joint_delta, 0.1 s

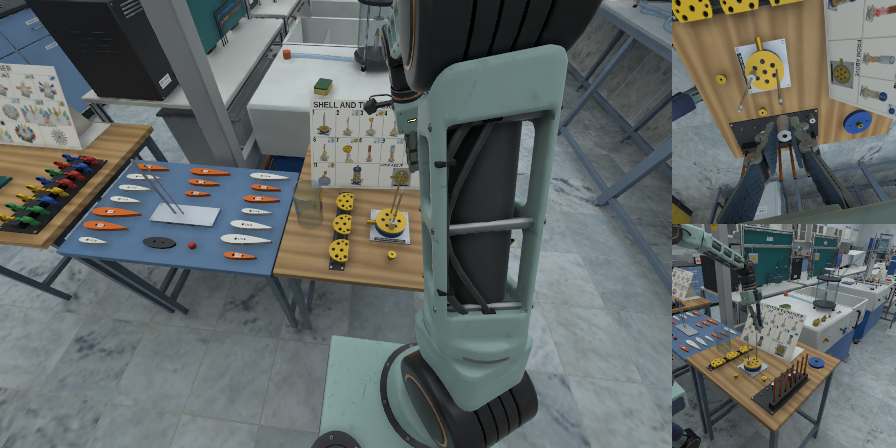R joints -30 27 -27 94 -6 62 -87, 536 6 262, 3 -29 -96, 99 11 0, 17. Torso joints 377. Base. Camera -8 144 704, 58 7 -81, 12 -99 0

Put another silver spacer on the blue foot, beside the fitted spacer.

R485517499469511535556491
